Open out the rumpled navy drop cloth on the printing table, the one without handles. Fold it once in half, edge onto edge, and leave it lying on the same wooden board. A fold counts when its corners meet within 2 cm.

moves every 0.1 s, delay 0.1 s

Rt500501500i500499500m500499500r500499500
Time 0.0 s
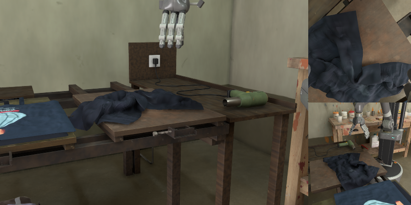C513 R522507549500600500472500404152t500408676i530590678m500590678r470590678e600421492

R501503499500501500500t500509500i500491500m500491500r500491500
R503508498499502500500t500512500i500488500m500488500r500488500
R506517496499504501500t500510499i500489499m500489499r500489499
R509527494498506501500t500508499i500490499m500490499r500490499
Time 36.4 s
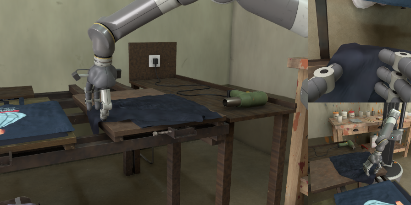C513 R453566517488596525459472587054t500460676i530538678m500538678r470538678e548465466

R515502501
R520502502
R522502502
R522502501t500497501
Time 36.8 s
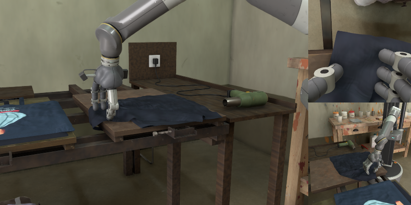C513 R461566518487596525459472587054t500461675i530538678m500538678r470538678e552457465

R523503501
R523503501t500496501
R522503502
R519503502
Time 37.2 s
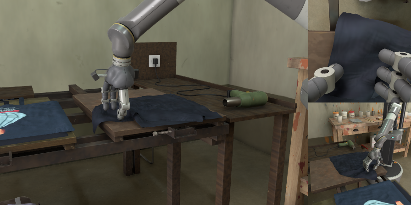C513 R470566518487596524459472587053t500462675i530538678m500538678r470538678e556450464

R513503501t500495501
R507503500
Rt500494501
hold
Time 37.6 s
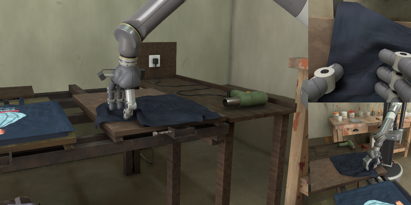C513 R474566519487596524459472587053t500461675i530538678m500538678r470538678e558448463

hold
Rt500494501
hold
Rt500493502
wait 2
R500496500t500493501
R499492499501499499500
R493487498500495498500t500498500
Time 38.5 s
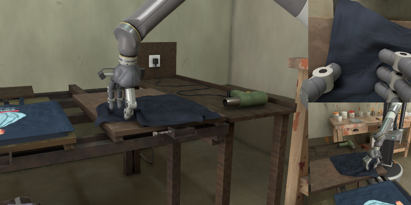C513 R474564519488596525459472587059t500456677i530538678m500538678r470538678e558448463

R486486495499491498500t500503499
R478492494498487498500t500505499
R472499491498483498500
R470502491497482498500
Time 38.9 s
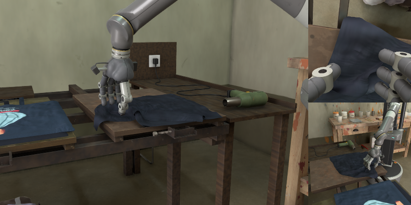C513 R466560516487597521444476579057t500458676i530538678m500538678r470538678e557449466

R472503491497483498500
R480507494498487499500
R489511496499492500500
R495512497499496501500
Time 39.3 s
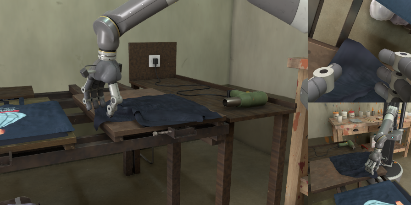C513 R456563513486598515427480565055t500459676i530538678m500538678r470538678e552458471

R498511499500498501500
R500506500
hold
R500501500
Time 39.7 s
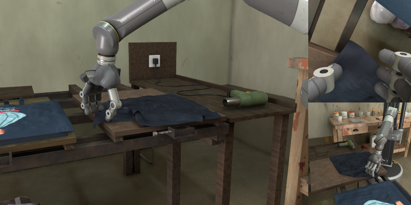C513 R455566512485598514425480563055t500460676i530538678m500538678r470538678e551460472

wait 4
R500502500499500501500
R502503501
R506503502499503500500t500499500
R510503504498507498500
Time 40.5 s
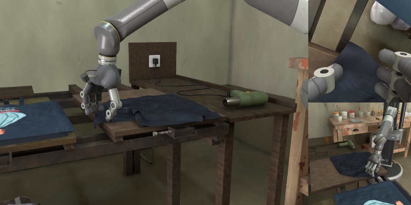C513 R456566512485598513426480564054t500461675i530538678m500538678r470538678e551459473

R514503506497509497500
R516504507496510497500t500497501
R516504507495510496500
R514504506495509495500
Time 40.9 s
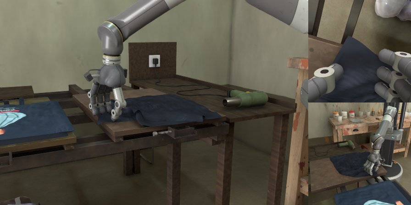C513 R462567514490599509435487575054t500461675i530538678m500538678r470538678e552458474

R509504505495506495500t500497501
R504504504495503495500
hold
R500502501499500499500
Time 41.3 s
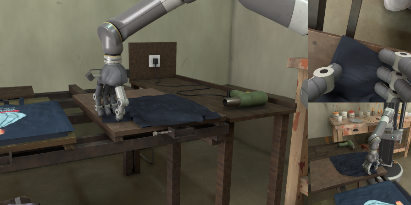C513 R465568516498600502440497580056t500459676i530538678m500538678r470538678e551462478

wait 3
R500503500t500499500
R500504500
hold
R500505500
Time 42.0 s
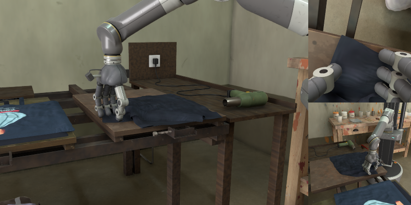C513 R465568516499600501440498580056t500459676i530538678m500538678r470538678e550463479

hold
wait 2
Rt500505500i500495500m500494500r500496501
hold
R500505500i500495500m500494500r500495500
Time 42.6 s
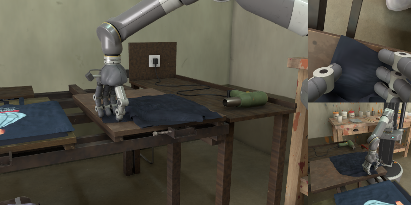C513 R465568516499600501440499580050t500460676i530535678m500534678r470535678e550463479

Rt500505500i500495500m500494500r500494500
Rt500505500i500495500m500494500r500494500
Ri500495500m500494500r500495500
Rt500505500i500495500m500494500r500494500
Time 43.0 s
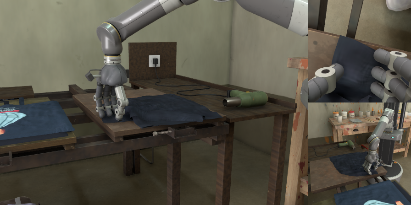C513 R465568516499600501440499580042t500463676i530530678m500529678r470530678e550463479

Rt500505500i500495500m500494500r500494500
Rt500505500i500495500m500494500r500494500
Rt500505500i500495500m500494500r500494500
Rt500505500i500495500m500494500r500494500
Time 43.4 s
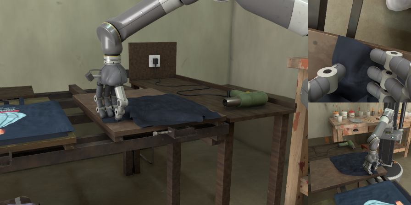C513 R465568516499600501440499580032t500466676i530524678m500522679r470524678e550463479

Rt500505500i500495500m500494500r500494500
Rt500505500i500495500m500494500r500494500
Rt500505500i500495500m500494499r500494499
Ri500495500m500493499r500494499
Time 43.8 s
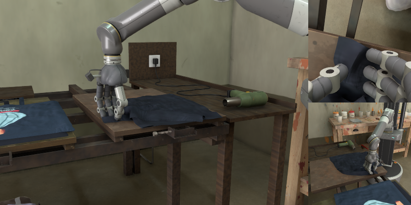C513 R465568516499600501440498580020t500471676i530517678m500514679r470516678e550463479

Rt500504501i500495500m500494500r500494500
Rt500504500i500495500m500495500
R500506501t500499500i500495500m500495500r500495500
Ri500495500m500494500r500494500
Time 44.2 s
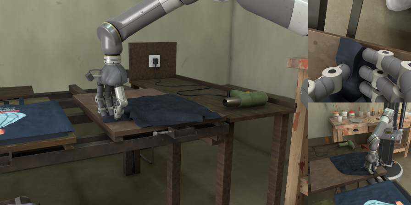C513 R465568516499600501440498580011t500473675i530511678m500508678r470510678e550463479

Ri500495500m500495500r500494500
R500505500i500494500r500495500
Ri500494500r500496500
R501506500t500503500i500498499m500497499r500498499
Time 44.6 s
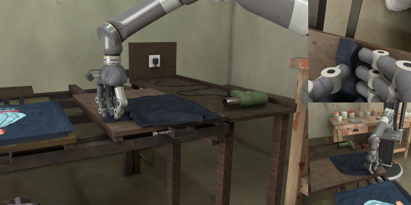C513 R465568516499600501440498580008t500472675i530505678m500503678r470505678e550463479

Rt500509498i500498498m500495498r500496498
Rt500513497i500496497m500493497r500494497
hold
hold
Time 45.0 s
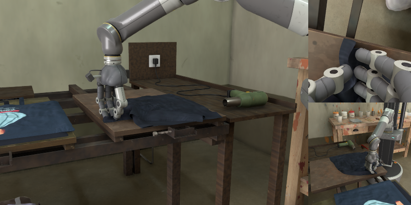C513 R465569516499600501440498580000t500477674i530501676m500501677r470501676e550463479

Ri500498500
Rt500508498
Rr500498500
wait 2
Rt500508497i500499499r500498499
hold
R500498501500500500500
R501494503
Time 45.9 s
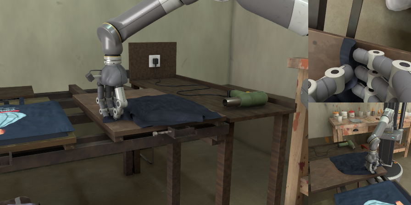C513 R465569516499600501440498580000t500479674i530498675m500502678r470498676e550463479

R502485506500501501500
R504472508499502502500
R506464510499502502500
R506462511499502501500
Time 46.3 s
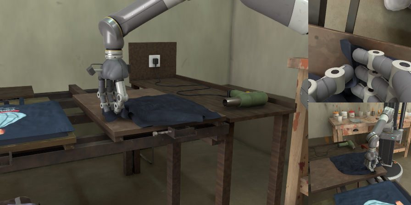C513 R466562518497600500441498581000t500479674i530498675m500502678r470497675e553459480

R507463513498502501500
R509465517497503502500
R513466522496504503500m500494497
R517468527495505506500
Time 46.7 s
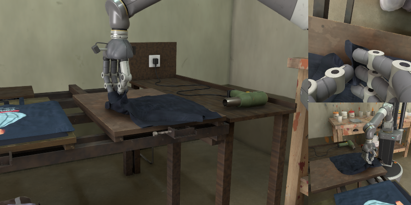C513 R469545524494600498444499583000t500479674i530498675m500502678r470497675e558451483

R520472531494506507500
R522474533493507507500
R522477535493507508500
R523479536493507508500
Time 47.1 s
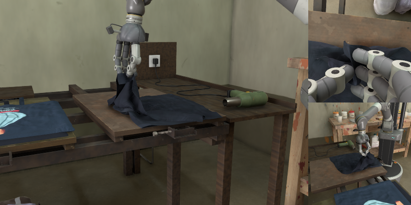C513 R477532537484598490452501588000t500479674i530498675m500502678r470497675e568442490

R523483537493507508500
R524489539493507509500
R524495540491508509500t500507498
R525502541489508509500
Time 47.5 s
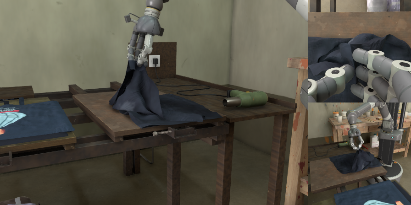C513 R487525554470594482462505592000t500480674i530498675m500503678r470497675e578437500

R523511540488508509500
R522517539488508509500
R522521538489508509500
R521523537489508509500t500507498
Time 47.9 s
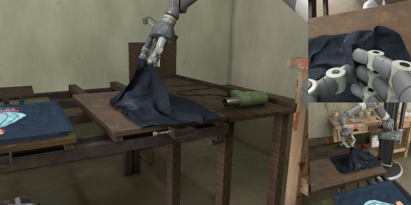C513 R498529573453583470473519594000t500480674i530498675m500503678r470497675e587444519

R519524535489508509500
R518526533489507509500i500499500
R515525529491506507500
R511524524493505505500t500507497
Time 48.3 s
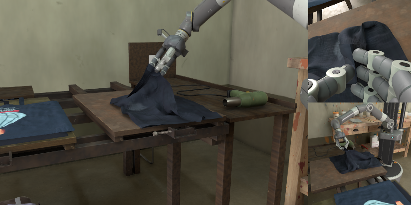C513 R506539587441572464480530593000t500480674i530498675m500503678r470497675e591454531

R508523519494504504500
R507524518494504503500
R507525518494504503500
R506526518494503503500
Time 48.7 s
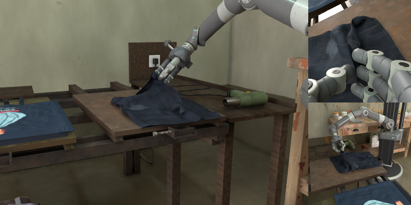C513 R510549596434564461484539591000t500481674i530497675m500504678r470497675e594467541

R505523515494503503500
R504518511495503502500
R502510507
R501504503500501501500
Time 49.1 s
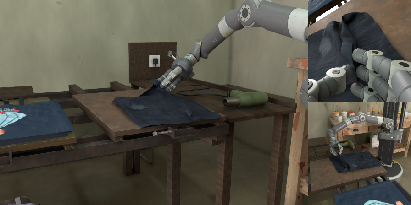C513 R512559603430558458486547587000t500481674i530497675m500504678r470497675e596483548

hold
hold
hold
hold
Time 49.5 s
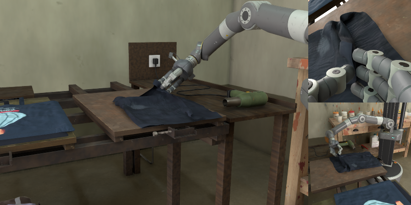C513 R512560604429557459486546588000t500481674i530497675m500504678r470497675e597483548

hold
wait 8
R501498504499501500500
R502496509499503499500
R504495514498505499500
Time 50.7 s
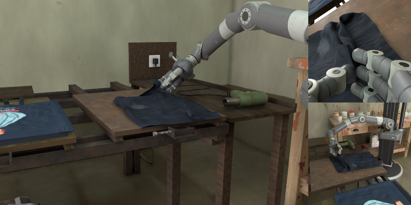C513 R512559605429557459488547587000t500481674i530497675m500504678r470497675e597483548

R505493517498506499500
R507496519498506499500
R508499519498507499500
R508506517498507499500
